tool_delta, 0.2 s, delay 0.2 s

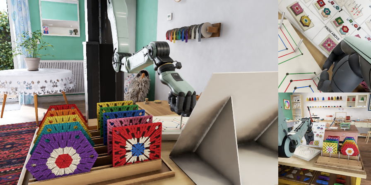R 155 227 682, 0 100 0, 52 0 -86, 0, tips 22 44 129, 25 66 131, 8 52 85, -13 49 76. Camera 304, 0 20 98, 100 -2 0

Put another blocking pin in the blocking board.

R501495506500500500500t500502499i500499499m500500500r500500500
